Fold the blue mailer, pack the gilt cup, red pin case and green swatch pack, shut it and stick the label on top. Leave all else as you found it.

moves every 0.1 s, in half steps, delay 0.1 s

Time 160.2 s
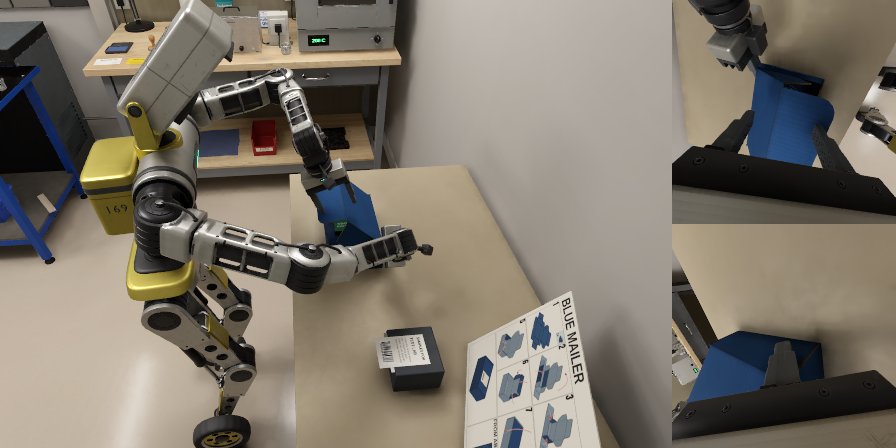C542 R538719469492577564509564424000e487654394 L503685473533594503406533490080e464629540

L514562502498500514500
L522554503498500520500
L526548503499500524500
L528540503499500524500
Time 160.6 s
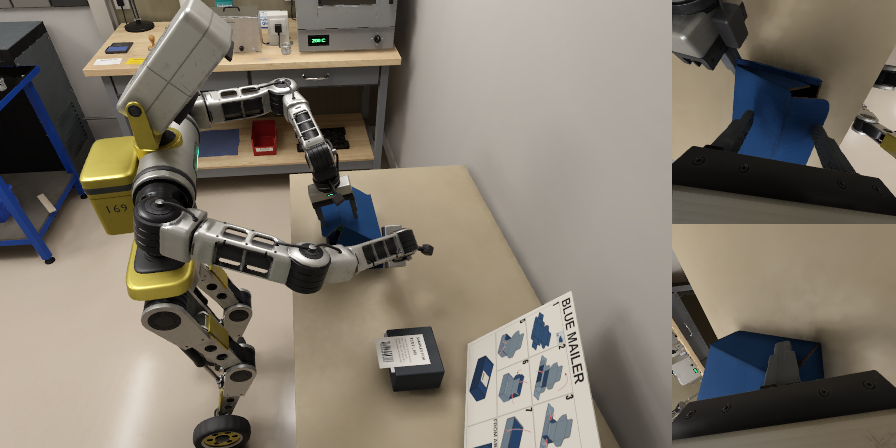C542 R539719468492577564509564424000e487654394 L507698473516599502402516490081e465635537

L528532503497500522500
L526526503498500516500
L516524502500500500500
L502522500502500486500
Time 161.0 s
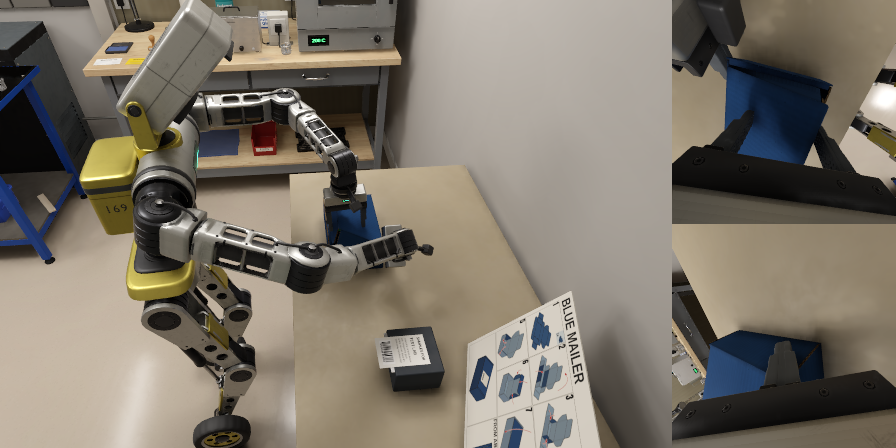C542 R539719468492577564509564424000e487654394 L510702473508600501401508490081e467639533

L492524501502500480500
L488522501502500482523
L480514501501500494500
L475504503497500506500
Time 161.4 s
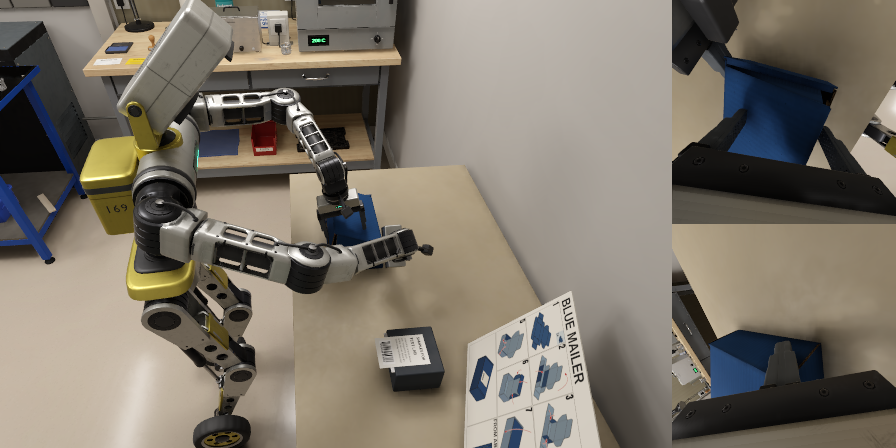C542 R538719469492577564509564424000e487654394 L507706473519598502402519490104e466640536

L482498502497500508500
hold
L494508499
L492518499
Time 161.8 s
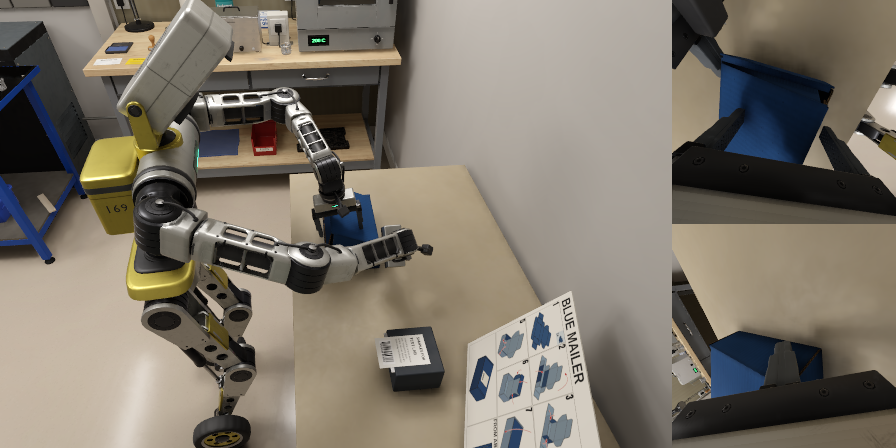C542 R538719469492577564509564424000e487654394 L506706474517599501402517490105e465640537

L490526499
L492528499
L494524499e500506498
L496522500
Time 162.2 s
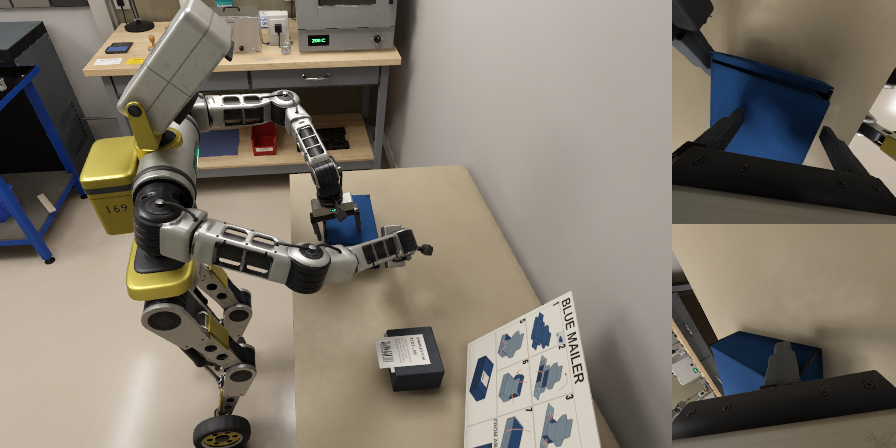C542 R538719469492577564509564424000e487654394 L504710474517599502402517490104e465642537

L498518500
L498514500
hold
hold
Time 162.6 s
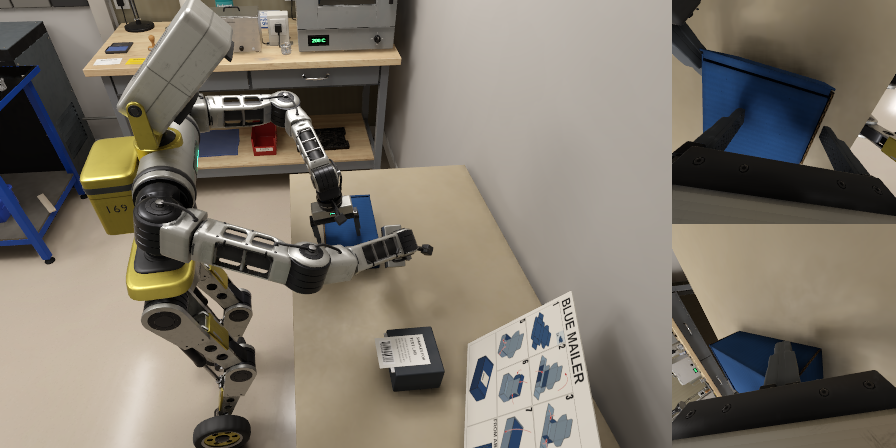C542 R538719469492577564509564424000e487654394 L504712474517599501402517490104e465643537

hold
R506484485500502500500 L498484500
R513464463500504500500 L498460500
R510434435 L500432498500500502500
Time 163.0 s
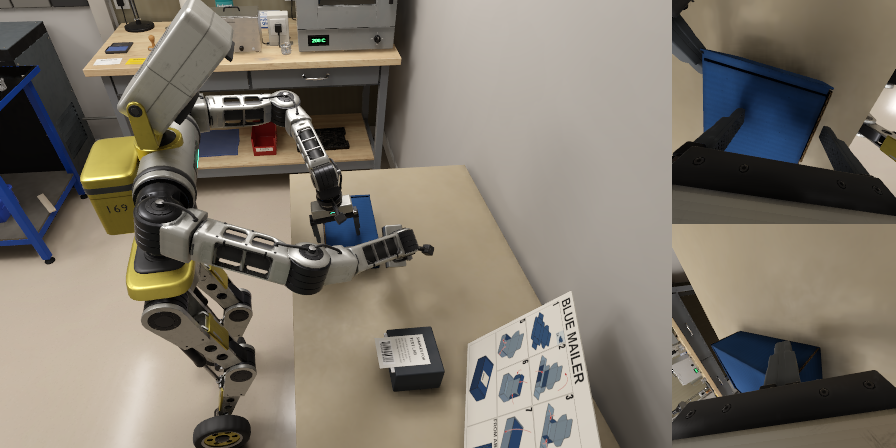C542 R540716465493577564508564424000e487652390 L504708474516599501402516490104e465641537

R502418416499498496524 L503422504500500502460
R493444412486490482500 L515444542501502504460
R485484424470482466500 L526476582501502508460e482484550
R485506430463476457500 L534494603499502512460e477494558
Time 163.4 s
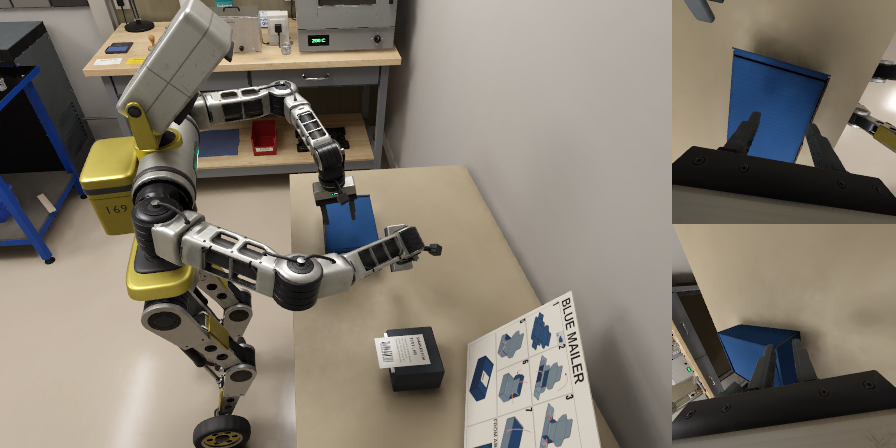C542 R538705446502585552525550417024e483642374 L508697485512599501401512491038e463636543

R489506426462474453500 L533496605499502512460e477498552
R492504420460474451500 L534496601499502510476e478502544
R498498421458474448500 L534494601499502510500e481502536
R501494424454472448500e471462460 L534496603501502510500e485500526
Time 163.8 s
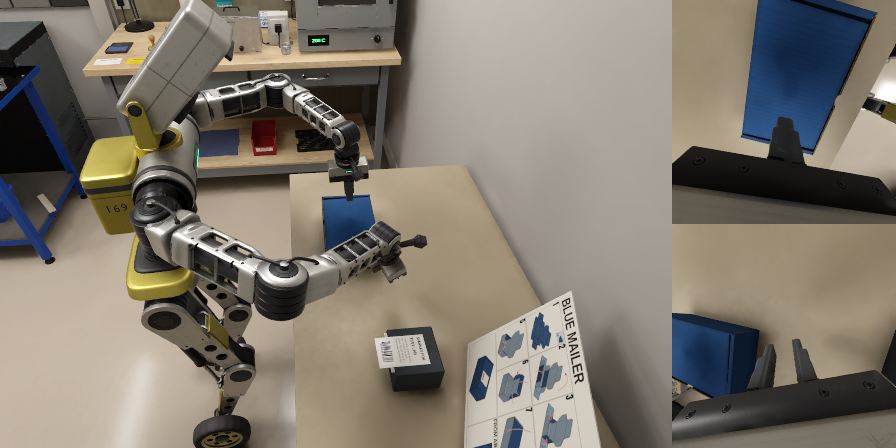C542 R537705431525592531550515415024e477634363 L514696504505600500400505492000e458636553

R503488424452470446500 L530496596501502510500e490498517
R503482426454470446500 L521496561499502506500
R501476428456472446500 L507498521
R498472433456474446500
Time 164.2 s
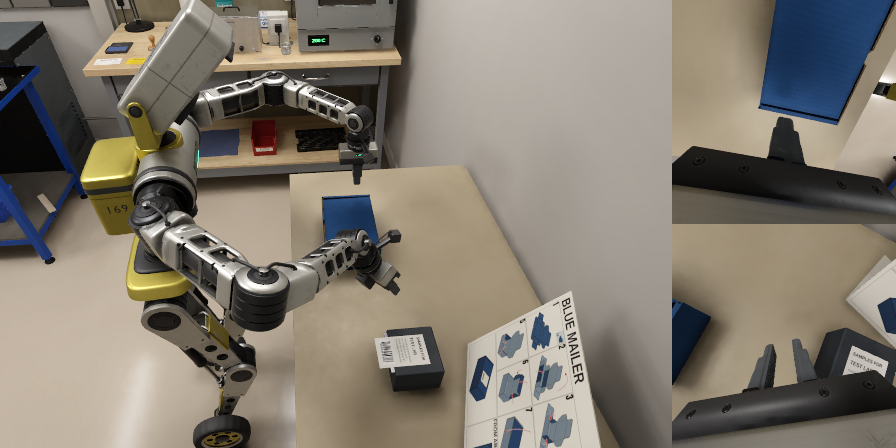C542 R537702416556582510563465431024e469630354 L518695518500600499400500493000e457635555

R493472441456474448500
R488470448458472448500
R486466450458472448500
R482466453458474448500
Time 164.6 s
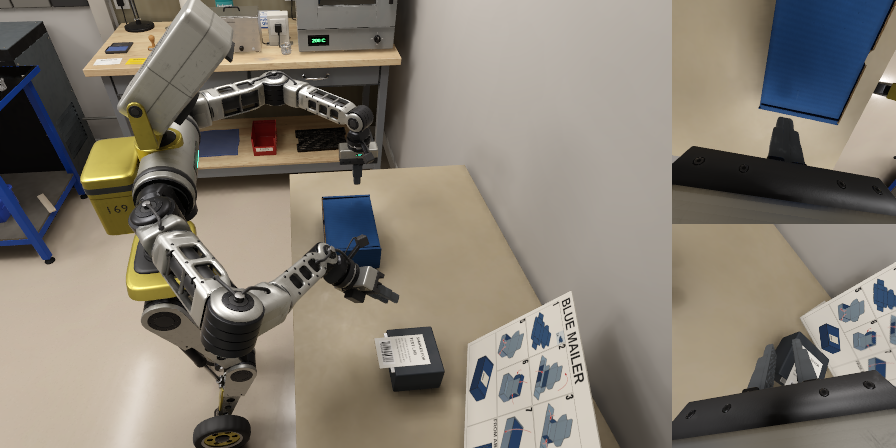C542 R534695404582557502553425460024e459634345 L518695517500600500400500493000e457635555

R477466457458474448500e433534459 Le502500500
R471466460458474448500
R465472459460476451500
R460500453472482464500
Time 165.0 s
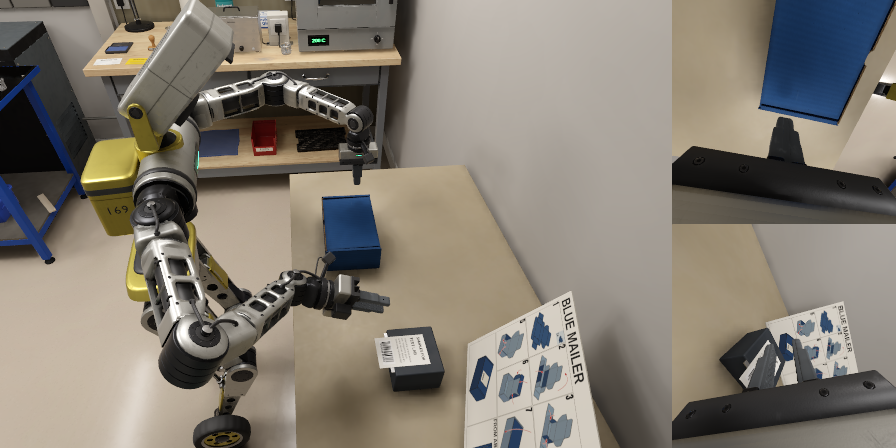C542 R528688395597525506525403494024e444640337 L518695517500600500400500493000e457636555

R455534440486490482500
R455554428495496493500
R461556427e461494489
R476536453e480494496
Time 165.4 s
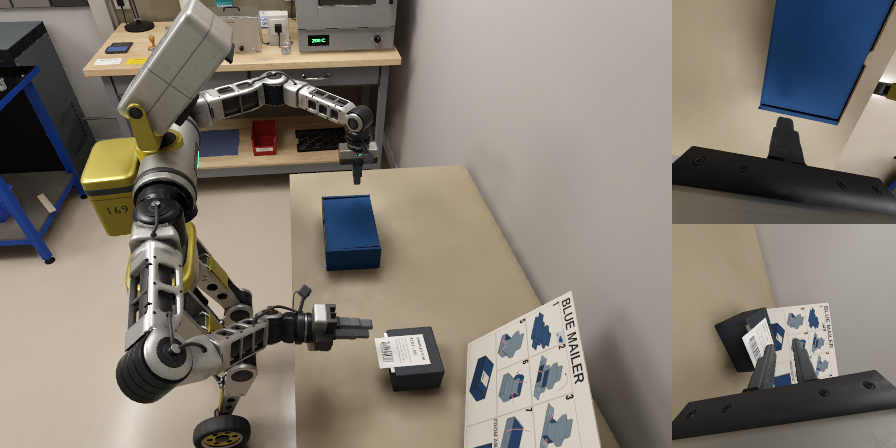C542 R519698381598517509517402502024e432640333 L518695517500600500400500493000e457635555

R492514483e496496500
hold
hold
R508526501500500496500
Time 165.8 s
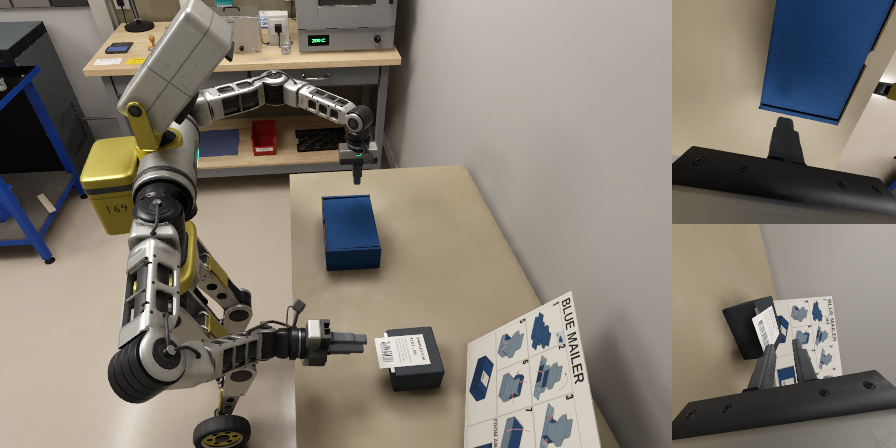C542 R518700378598517509517401501024e432640333 L518695517500600500400500493000e457635555

R514552502501500492500e568524523
R526560503501500488500e573540529
R536548504502500484500e565548532
R538528505e543538526
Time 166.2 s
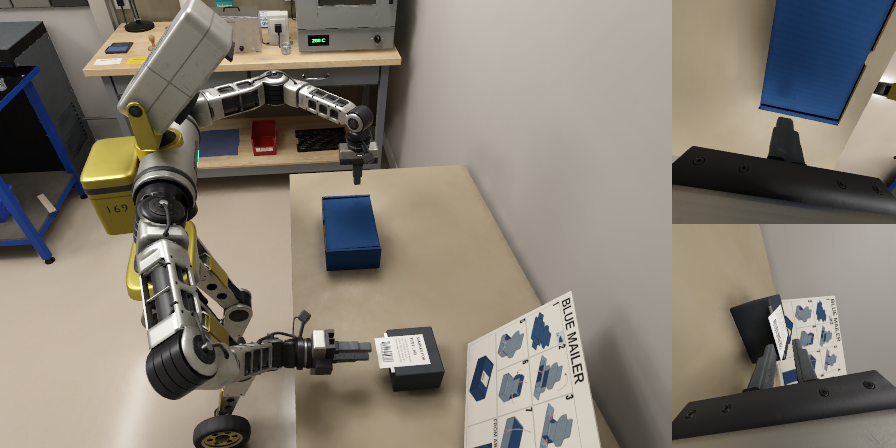C542 R523710379599509509509400501024e446647338 L518695517500600500400500493000e457635555

R538508505
R528500501
R518500502
hold
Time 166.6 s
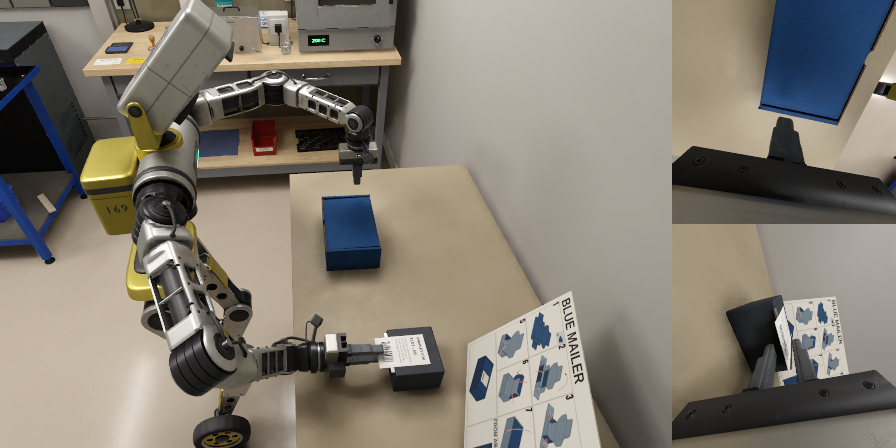C542 R529711380599507509507400500024e450649340 L518695517500600500400500493000e457635555

hold
hold
R500500500500500500476
hold
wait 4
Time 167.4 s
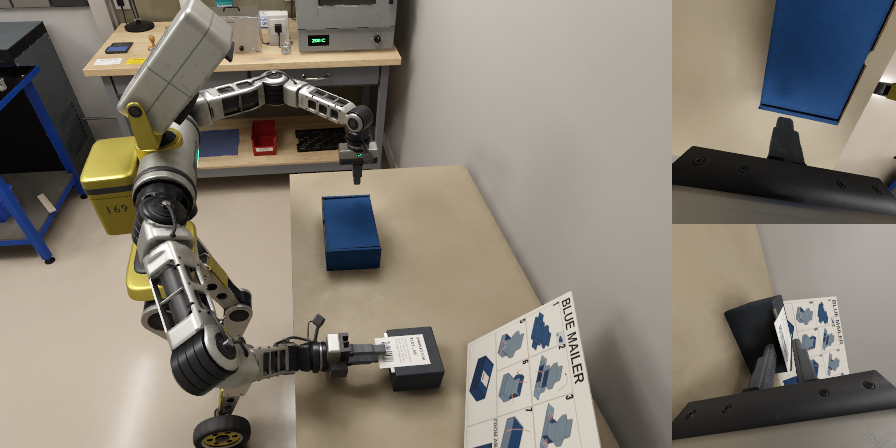C542 R529711380599507509507400500020e450649340 L518695517500600500400500493000e457635555

hold
hold
R500504500500500500500
hold
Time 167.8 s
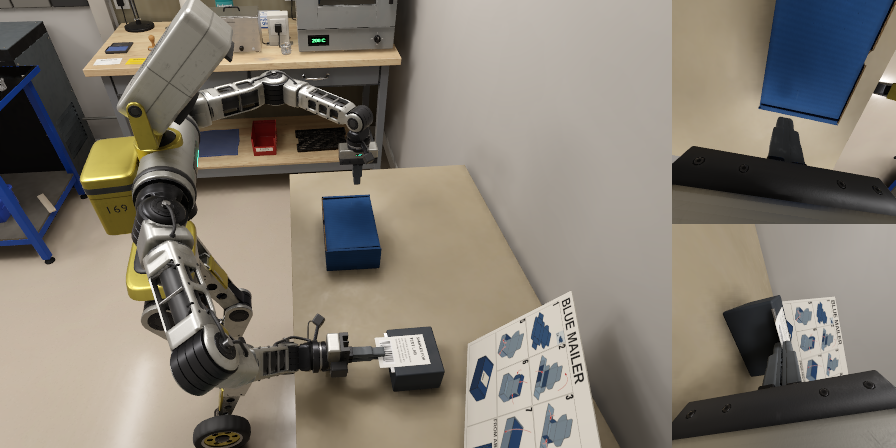C542 R529711380599506509506400501000e450649340 L518695517500600500400500493000e457635555

hold
R488498499
R476490497
R462474497499500506500
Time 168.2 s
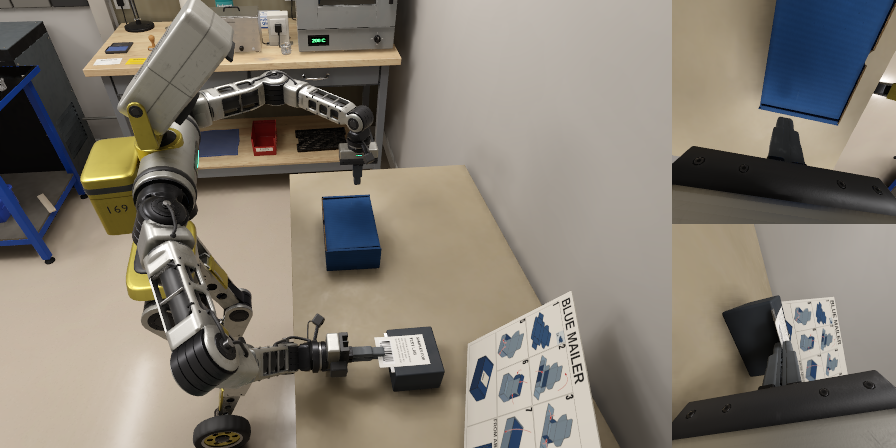C542 R526710379599507509507400501000e448648339 L518695517500600500400500493000e457635555

R464454500499500508500
R472432513498500514500
R478424533498500516500
R479444568499500512500
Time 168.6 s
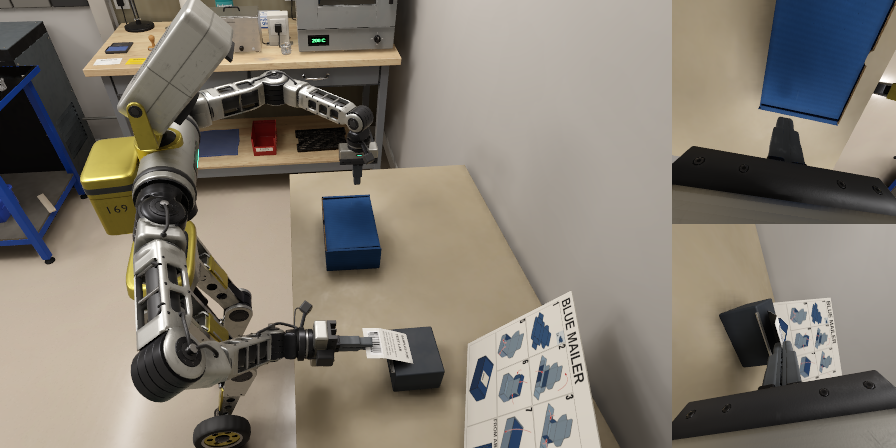C542 R520696384598517508517401502000e435641334 L518695517500600500400500493000e457635555

R482476597
R484496615500500502500
R481500621500500502500e606540554
R478500624
